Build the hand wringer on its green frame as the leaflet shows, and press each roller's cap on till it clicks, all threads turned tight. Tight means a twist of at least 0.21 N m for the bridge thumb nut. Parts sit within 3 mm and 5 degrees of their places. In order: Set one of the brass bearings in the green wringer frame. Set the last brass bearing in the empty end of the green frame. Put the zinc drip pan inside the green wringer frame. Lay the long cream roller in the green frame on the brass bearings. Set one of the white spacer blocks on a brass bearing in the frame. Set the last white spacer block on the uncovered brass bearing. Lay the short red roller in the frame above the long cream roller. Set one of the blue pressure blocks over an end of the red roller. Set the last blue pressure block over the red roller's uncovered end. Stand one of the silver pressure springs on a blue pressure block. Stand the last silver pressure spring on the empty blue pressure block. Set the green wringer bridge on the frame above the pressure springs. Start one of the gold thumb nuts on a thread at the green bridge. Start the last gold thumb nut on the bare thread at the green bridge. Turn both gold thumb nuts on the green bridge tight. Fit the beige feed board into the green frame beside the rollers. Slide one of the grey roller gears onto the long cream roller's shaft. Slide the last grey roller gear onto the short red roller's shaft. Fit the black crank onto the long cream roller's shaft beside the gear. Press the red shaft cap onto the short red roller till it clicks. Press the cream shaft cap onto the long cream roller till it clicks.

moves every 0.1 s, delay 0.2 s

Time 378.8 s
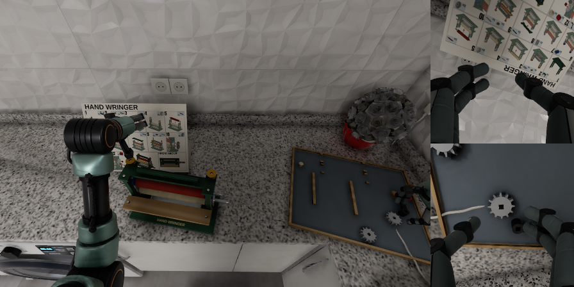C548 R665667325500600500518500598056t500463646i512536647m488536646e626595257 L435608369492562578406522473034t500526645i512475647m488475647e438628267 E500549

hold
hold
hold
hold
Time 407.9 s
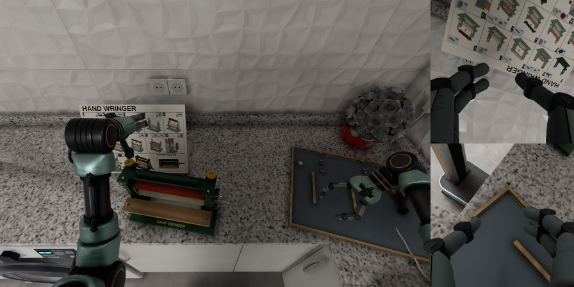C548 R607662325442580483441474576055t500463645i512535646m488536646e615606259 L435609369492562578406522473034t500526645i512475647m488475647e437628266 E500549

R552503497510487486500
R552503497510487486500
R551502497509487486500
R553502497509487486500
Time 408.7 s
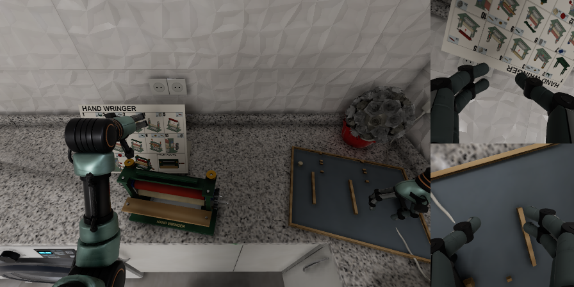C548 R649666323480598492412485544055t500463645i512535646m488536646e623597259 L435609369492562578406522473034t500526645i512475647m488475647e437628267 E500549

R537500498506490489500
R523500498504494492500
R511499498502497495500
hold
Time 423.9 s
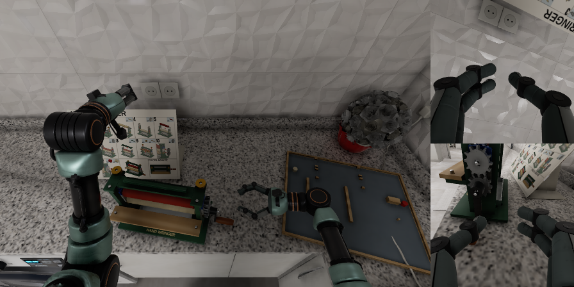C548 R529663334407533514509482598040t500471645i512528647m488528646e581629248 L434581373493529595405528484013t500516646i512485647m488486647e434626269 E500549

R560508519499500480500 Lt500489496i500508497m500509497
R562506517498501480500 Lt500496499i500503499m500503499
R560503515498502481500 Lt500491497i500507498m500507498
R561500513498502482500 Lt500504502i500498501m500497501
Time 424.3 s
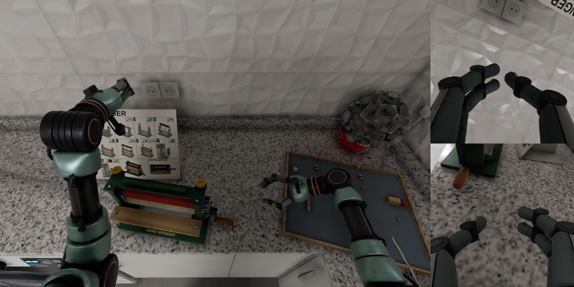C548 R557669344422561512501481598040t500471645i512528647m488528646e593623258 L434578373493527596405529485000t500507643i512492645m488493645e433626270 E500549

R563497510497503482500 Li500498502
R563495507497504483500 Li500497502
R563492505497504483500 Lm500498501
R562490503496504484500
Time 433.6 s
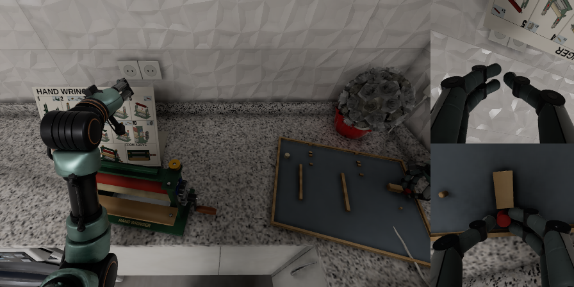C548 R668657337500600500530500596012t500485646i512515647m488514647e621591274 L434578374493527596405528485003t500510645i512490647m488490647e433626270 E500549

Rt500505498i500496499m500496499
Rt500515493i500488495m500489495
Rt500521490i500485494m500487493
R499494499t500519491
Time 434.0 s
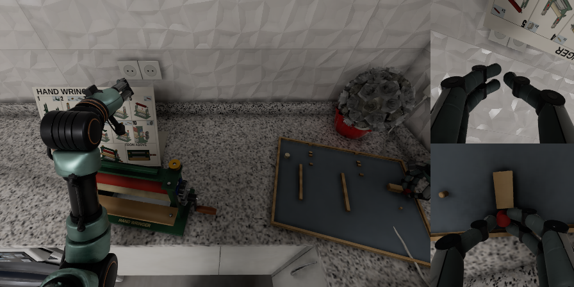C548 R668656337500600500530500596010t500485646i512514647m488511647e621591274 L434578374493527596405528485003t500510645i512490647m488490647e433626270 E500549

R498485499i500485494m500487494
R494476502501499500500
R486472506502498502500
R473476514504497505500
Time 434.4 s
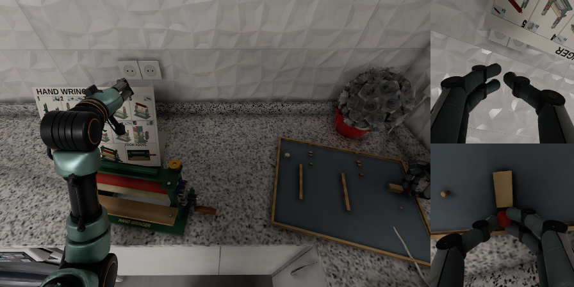C548 R668653338500600500529500596007t500487645i512513646m488511646e622590272 L434578374493527596405528485003t500510645i512490647m488490647e433626270 E500549

R458488524507495508500
R448498529508493511500
R447500528507493511500
R445498526507493512500
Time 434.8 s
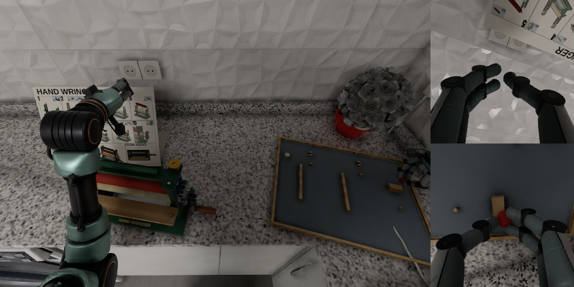C548 R655646346491599507524495597007t500487645i512513646m488511646e620593272 L434578374493527596405528485003t500510645i512490647m488490647e433626270 E500549

R445496524508493512500
R444494521508493512500t500519491i500484493m500486494
R443492519507493512500t500517492i500485494m500487494
R443490517507493512500
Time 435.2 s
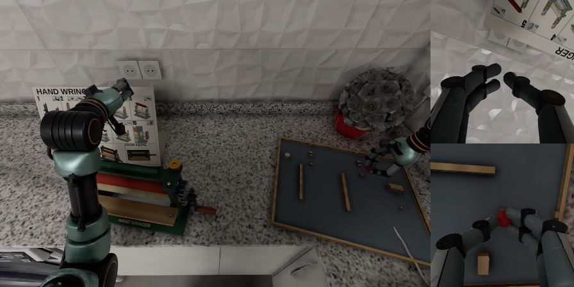C548 R629645358472595516514487598007t500487645i512513646m488511646e615597275 L434578374493527596405528485003t500510645i512490647m488490647e433626270 E500549

R443488515507493512500
R443486512506493513500t500518491i500484493m500486494
R443483510506493513500t500517492i500485493m500487494
R443481508506493513500
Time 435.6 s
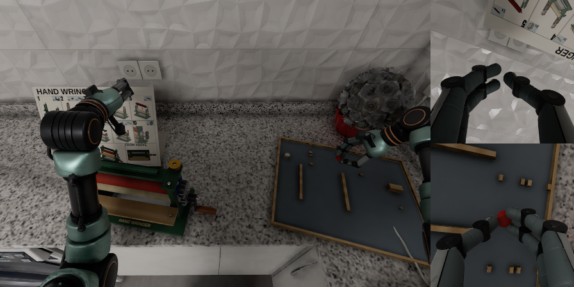C548 R608641364457588521508481598007t500487645i512513646m488511646e610602277 L434578374493527596405528485003t500510645i512490647m488490647e433626270 E500549

R445481505506493513500
R454482503505493512500i500485494
R467486502503495509500
R482492501502497505500
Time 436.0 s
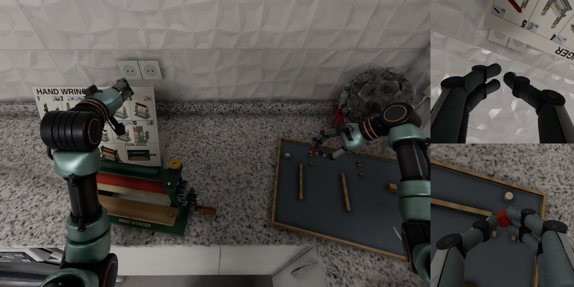C548 R583633368438575522501473596007t500487645i512513646m488511646e604606279 L434578374493527596405529485003t500510645i512490647m488490647e433626270 E500549

R492496499
hold
hold
R500499499
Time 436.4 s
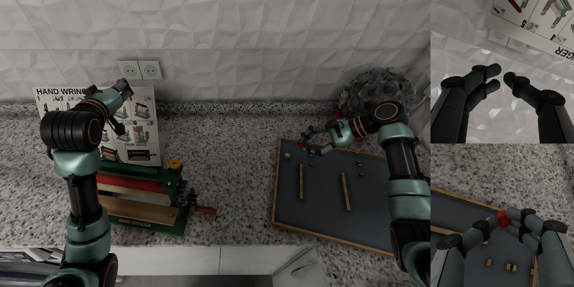C548 R578631368434572521500472596007t500487645i512513646m488511646e603607279 L434578374493527596405529485003t500510645i512490647m488490647e433626270 E500549

hold
hold
R500500500
hold
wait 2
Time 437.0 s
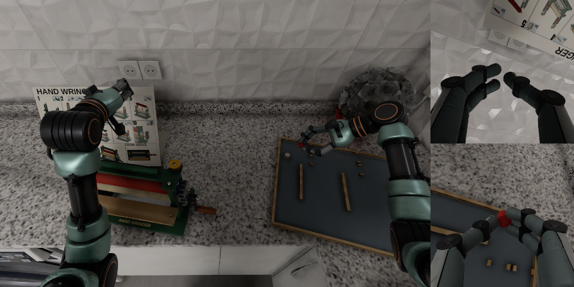C548 R578632369434572521500472596007t500487645i512513646m488511646e602607280 L434578374493527596405529485003t500510645i512490647m488490647e433626270 E500549

B499503497
B497512491
B493526481
B489541471
B487552464
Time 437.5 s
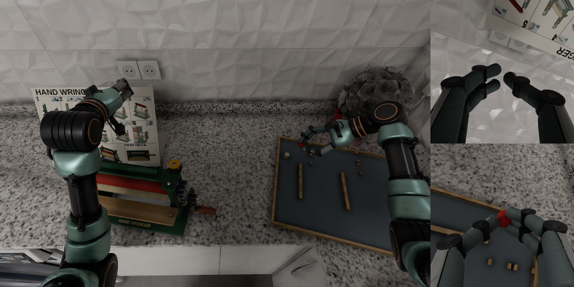C548 R578632368434572521500472596007t500487645i512513646m488511646e599607277 L433578373493527596405528485003t500510645i512490647m488490647e429626269 E500549

B486559459
B485563456
B485560457
B486555460
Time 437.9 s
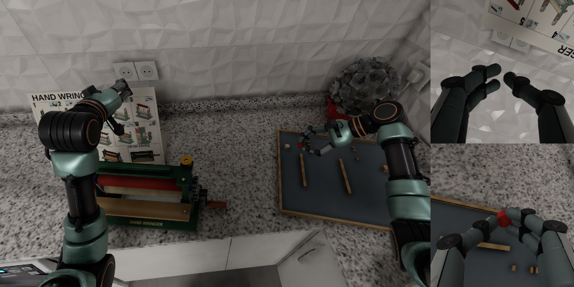C548 R578631369434572521500472596007t500487645i512513646m488511646e603607280 L433578374493527596405529485003t500510645i512490647m488490647e433626270 E500549

R502500500 B488547465
B491538472
B494525482
hold
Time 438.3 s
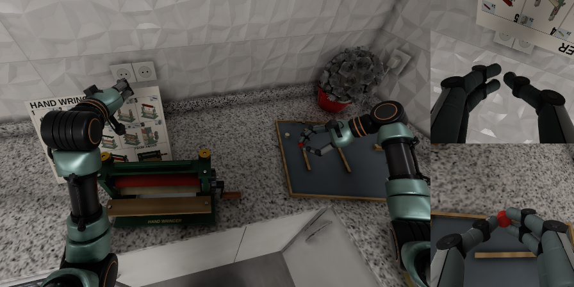C548 R579631369434572521500472596007t500487645i512513646m488511646e603607280 L434579374493527596405529485003t500510645i512490647m488490647e434626270 E500549

hold
hold
hold
hold
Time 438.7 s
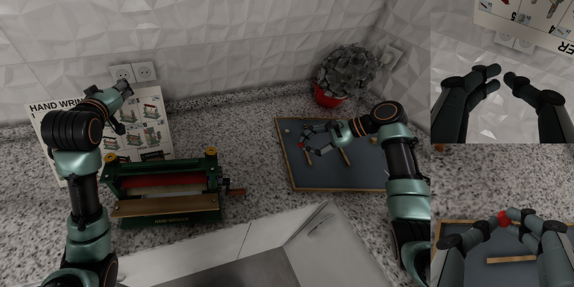C548 R578632369434572521500472596007t500487645i512513646m488511646e602607280 L434579374493527596405529485003t500510645i512490647m488490647e433626270 E500549

hold
hold
hold
hold
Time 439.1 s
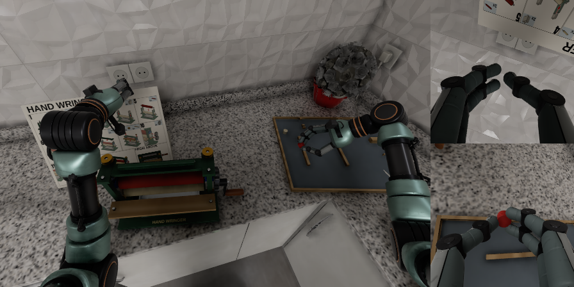C548 R578632369434572521500472596007t500487645i512513646m488511646e603607280 L434578373493527596405529485003t500510645i512490647m488490647e433626270 E500549

hold
hold
R491500495499499502500 L497504497497500496500
R481502491498498506500 L495510496492501491500
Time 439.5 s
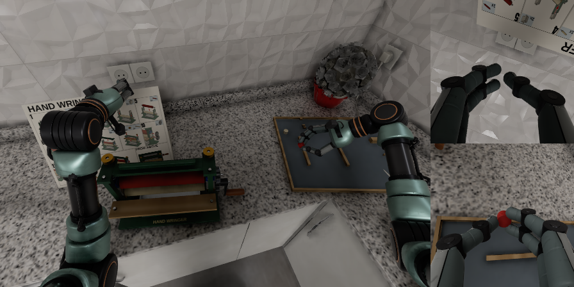C548 R578632369434572521500472596007t500487645i512513646m488511646e602607279 L434578374493527596405528485003t500510645i512490647m488490647e433626270 E500549

R466505485497497511500 L493518494485501485500
R454507480495495515500 L492525493480501479500
R445508475493494518500 L491529491476501476500
R444506474493494520500 L490529489475501476500
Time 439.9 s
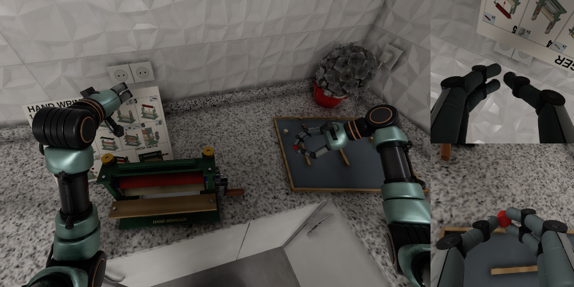C548 R565634363423563515499476597007t500487645i512513646m488511646e598612277 L432586372501545589413544479003t500510645i512490647m488490647e418622272 E500549

R445504471493494521500t500517493i500484493 L490528487473500475500
R449499470493495521500 L490527486473500475500
R449495468491495522500 L490525484473500475500
R449493466490494524500 L489525483473500474500
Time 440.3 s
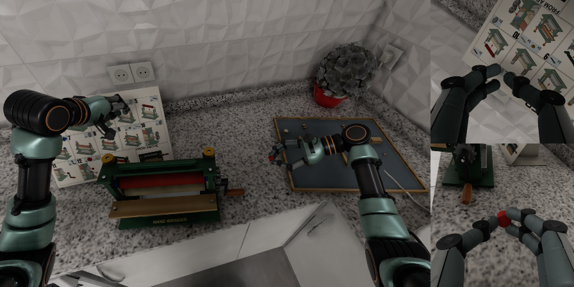C548 R546635353410543504497484599007t500487645i512513646m488511646e590620271 L429597367518568571428559462003t500510645i512490647m488490647e397611272 E500549

R451489465491494525500 L488523482474500474500
R456488468492495523500t500518491i500483493m500486494 L487523480474500473500
R465491477494497515500t500517492i500484493m500487494 L486522478475500473500
R476495488497499507500 L486522477476499473500
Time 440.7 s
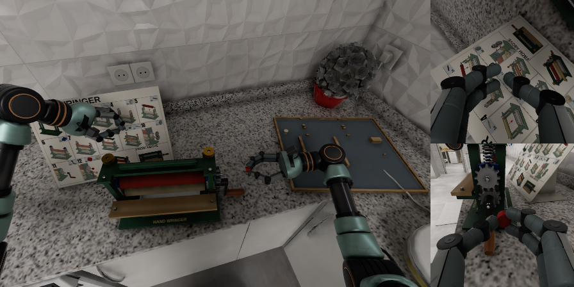C548 R525631340401510493493496600007t500487645i512513646m488511646e578627263 L425608360545578543451562439003t500510645i512490647m488490647e385602267 E500549

R488498495499500502500 L486521476477498473500
L487521475477498473500
L487520474478498472500
L487520472478497472500
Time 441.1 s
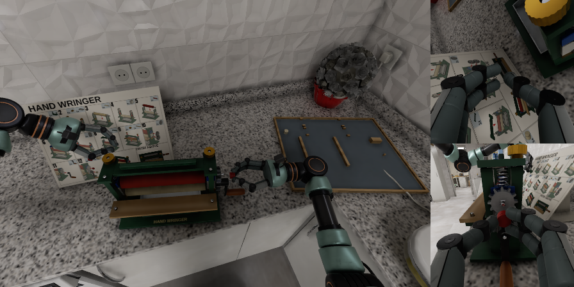C548 R516629335400500492492500600007t500487645i512513646m488511646e573629260 L419617351573565519475551418003t500510645i512490647m488490647e381600262 E500549

L487519470479496473500
L488519469479496473500
L489519468480496472500
L492518470481496473500
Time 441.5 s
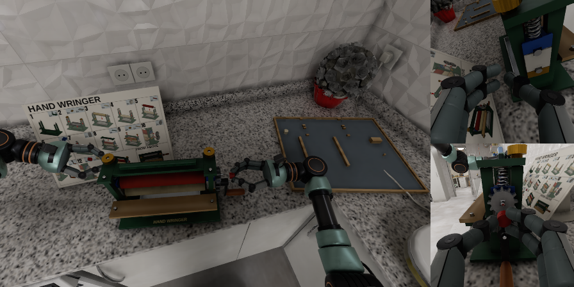C548 R516629335400500492492500600007t500487645i512513646m488511646e573629260 L413626337595531507498525403003t500510645i512490647m488490647e381602257 E500549

L503514476484496479500
L516509484489498486500
R501499499 L523504492495499493500
L522500498
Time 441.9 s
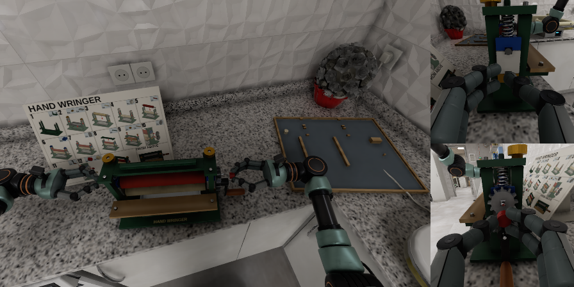C548 R516629335400500492492500600007t500487645i512513646m488511646e573629261 L412631328600504508508503400003t500510645i512490647m488490647e385608252 E500549

L513498500
L505499500
hold
L501499499
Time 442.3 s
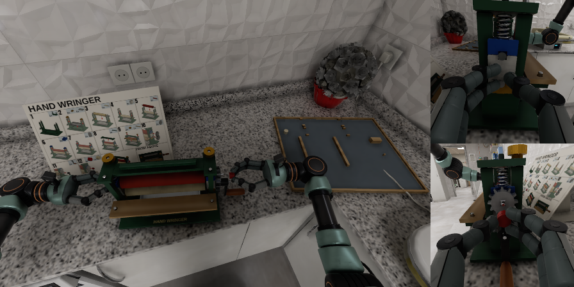C548 R516629335400500492492499600007t500487645i512513646m488511646e572629261 L419632328600500508508500400003t500510645i512490647m488490647e386610250 E500549

R500498499
R499495498 L504499499
R496492498500501500500 L506498499
R494492498 L507498499
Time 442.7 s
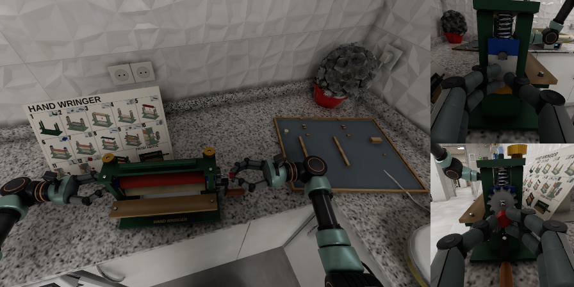C548 R516629335400500492492499600007t500487645i512513646m488511646e572629261 L420632328600500508508500400003t500510645i512490647m488490647e386610250 E500549

R493494498 L507498500
R495497498
L502499499
hold
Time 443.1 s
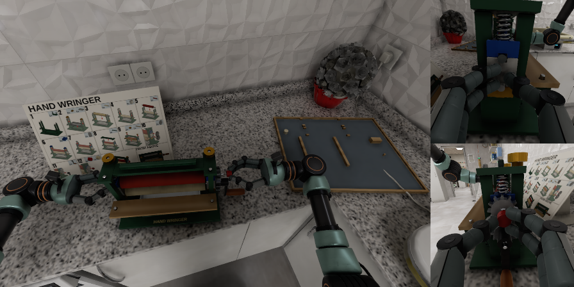C548 R513626335400500493493500600007t500487645i512513646m488511646e570629260 L422632328600500508508500400003t500510645i512490647m488490647e387610250 E500549

hold
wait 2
R501499498 L502499499
hold
hold
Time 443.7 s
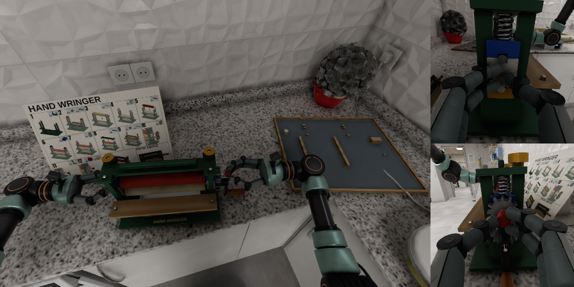C548 R513626335400500493493500600007t500487645i512513646m488511646e570629260 L422632328600500508508500400003t500510645i512490647m488490647e387610250 E500549

hold
R500500499
R498500499499500500500
R495499499499501499500
R494498499
R495499498 L501498498
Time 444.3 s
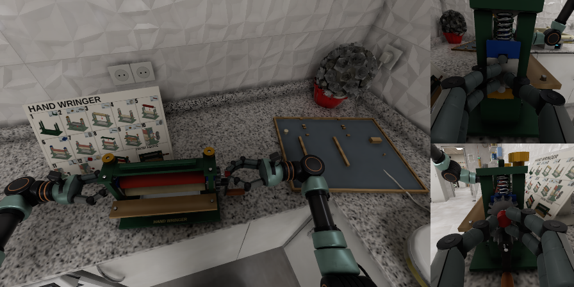C548 R512627335400500493493501600007t500487645i512513646m488511646e569629259 L422632328600500508508500400003t500510645i512491647m488490647e387610250 E500549

R496500498
R497499499
R499499499
Rt500520490i500482492m500486494
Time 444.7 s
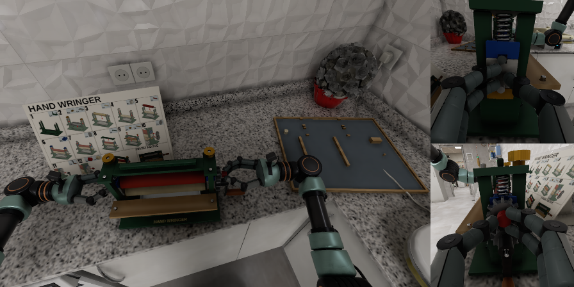C548 R510627335400501493493501600007t500487645i512512646m488511646e568630259 L422632328600500508508500400003t500510645i512491647m488490647e387610249 E500549

Rt500517492i500484493m500488495
hold
R498499499 L503499499
R496499499 L506499499
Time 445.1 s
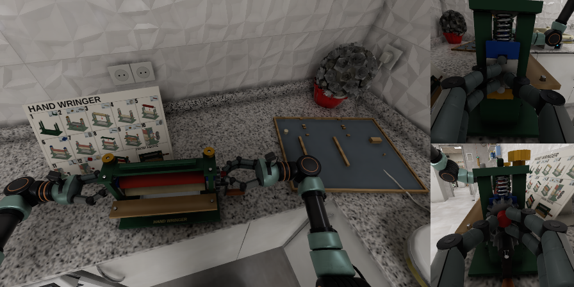C548 R510627335400501493493501600007t500487645i512512646m488511646e567630259 L422632328600500508508500400003t500510645i512491647m488490647e386610249 E500549

R494499498t500520490i500482492m500486494 L508499500
R493499498t500522489i500481491m500484493 L510499500
R491499498t500524487i500479490m500482492 L511499500
R490499498i500480491m500482491
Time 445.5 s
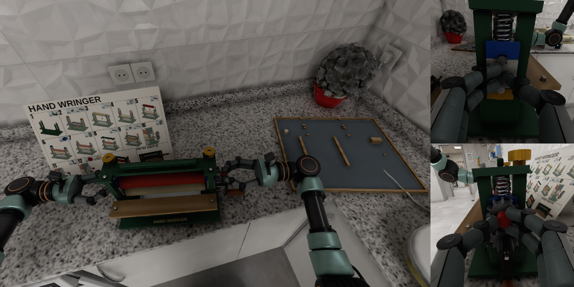C548 R509627335400501494494501600006t500488645i512512646m488510646e567630259 L423632328600500508508500400003t500510645i512491646m488490646e387610249 E500549

R490499498t500524487 L510499500500501500500t500501501
Ri500480492 Lt500500501m500501500
L511499500500500500500t500496499i500503499m500503499
Lt500493497i500506498m500506498
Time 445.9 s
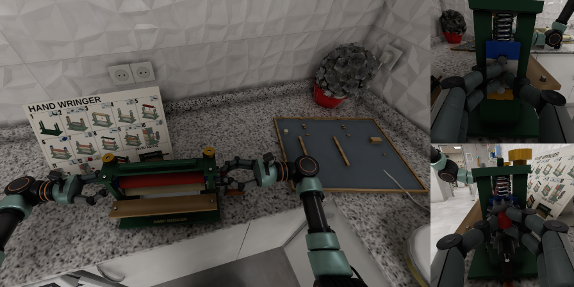C548 R508627335400501494494501600006t500488644i512513645m488510645e566630259 L422632328600500508508500400003t500510645i512491646m488491646e387610250 E500549

Li500505498m500505498
L510499499t500499500i500502500m500502500
R495499499 L507499497
R499499499 L504499496
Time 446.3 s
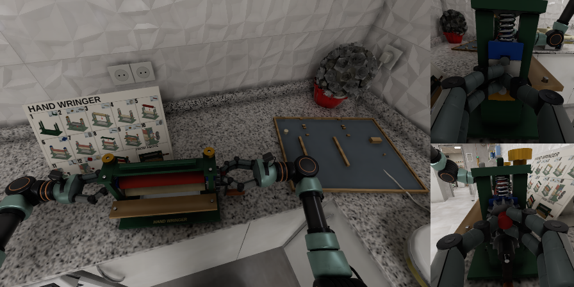C548 R508627334400501493493501600005t500489644i512513646m488509645e566630258 L423632328600500509509500400000t500505642i512494644m488494644e387611249 E500549

R502499499 L501499497
R504499500 L498499497
R504499500 L495499498t500504502i500497501m500497501
Rt500521489i500481492m500484493 L493499498t500504502
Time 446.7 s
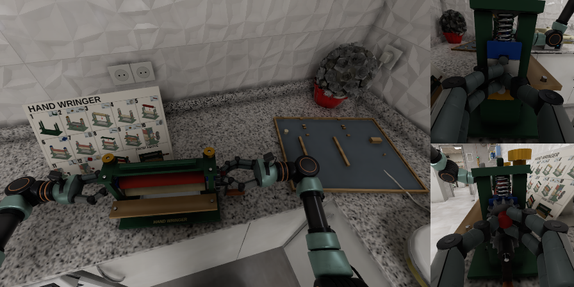C548 R509627335400501493493501600006t500489644i512513646m488510645e566630259 L422632328600500508508500400000t500506643i512494645m488494645e387610250 E500549

Rt500523487i500479491m500482492 Lm500497501
hold
Li500499501
hold
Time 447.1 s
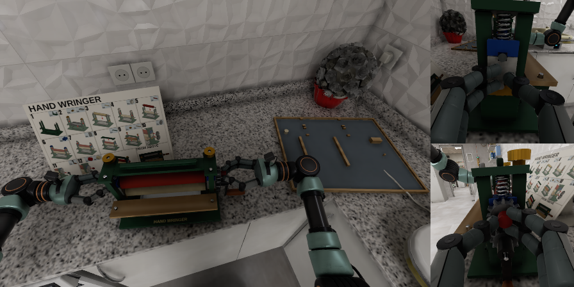C548 R509627335400501493493501600006t500488644i512513646m488510646e567630259 L420632328600500508508500400003t500510645i512490647m488491646e386610250 E500549

R503499500 L501499500
hold
R503499500
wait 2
Rt500512494i500489496m500491496
Rt500499500i500499500m500499500
Rt500499500i500501500m500501500
Rt500498500i500503500m500503500
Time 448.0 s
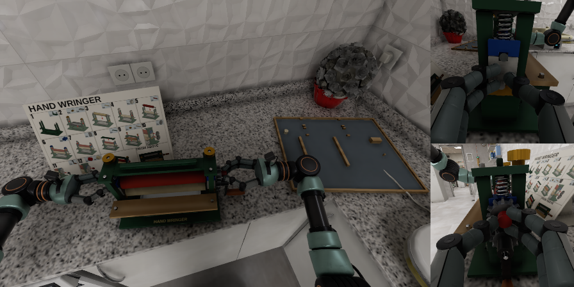C548 R509627335400501493493501600008t500487645i512513647m488510646e567630259 L420632328600500508508500400003t500510645i512490647m488491646e387610250 E500549

Rt500498500i500504500m500504500
Rt500495500i500506500m500508500
Rt500494500i500506500m500509500
Rt500496500i500503500m500507500
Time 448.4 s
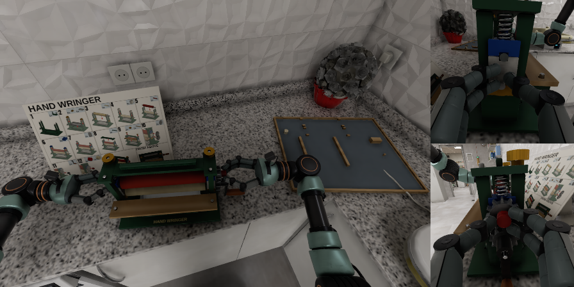C548 R509627335400501493493501600015t500483645i512517647m488514646e567630259 L420632328600500508508500400003t500510645i512490647m488491646e386610250 E500549

Rm500503500
hold
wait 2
R509496500t500498501m500500501 L492495498
R518493502500500499500 L483491499501500501500
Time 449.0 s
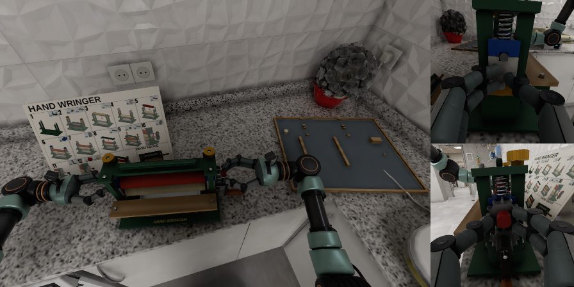C548 R510627335400501493493501600024t500479645i512521647m488520646e567630259 L420632328600500508508500400003t500510645i512490647m488491646e386610250 E500549

R528498509501501494500t500499500 L479486505504500505500
R533508517501502487500 L482481514507499510500
R533521527501503479500 L495478525512498516500
R530531533501503474500 L509477533515498521500
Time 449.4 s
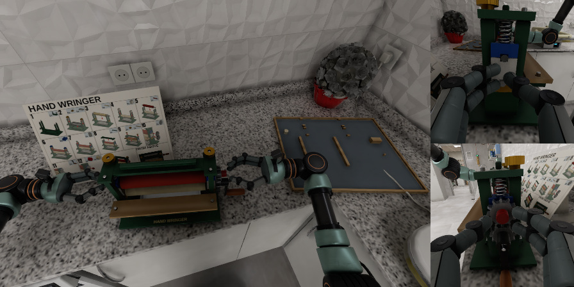C548 R519627339401510495495500600025t500478645i512521647m488521647e576627263 L413627331599506509508506401003t500510645i512490647m488491646e382605253 E500549

R531532534501504472500 L517476536517497523500
R534528532501504473500 L520476536518496524500
R539523529500505474500 L521476532519496523500
R543519528500505474500 L522474530519496523500
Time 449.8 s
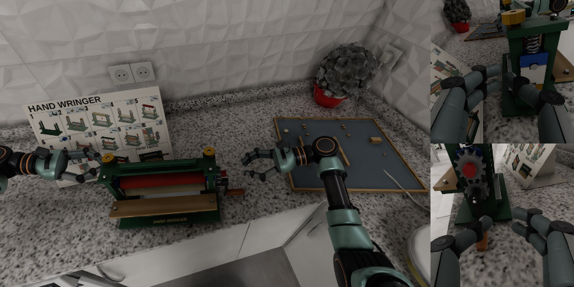C548 R531639351409542499499501600025t500478645i512521647m488521647e580622274 L417620343594531516507527404003t500510645i512490647m488491646e380601257 E500549

R545515526499505474500 L523473528519495522500
R546511524499505475500 L525473526520494522500
R550507522498506476500 L526473523521493521500
R554503521497506475500 L526472520522492522500
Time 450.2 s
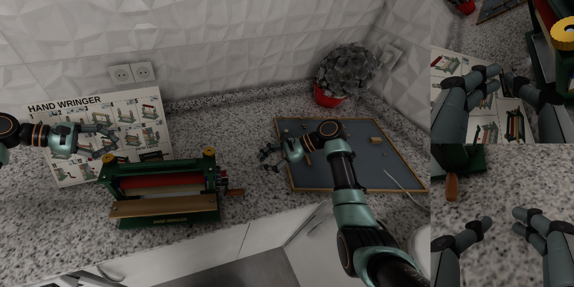C548 R549648363430571504506501600025t500478645i512521647m488521647e582616283 L425610357578553532499553415003t500510645i512490647m488491646e380600261 E500549

R553499517497506476500 L525472516523491521500
R552495514497507478500 L523471514524490520500
R554490512497507478500 L521470512526490519500
R557486510496507477500 L519468510527490519500
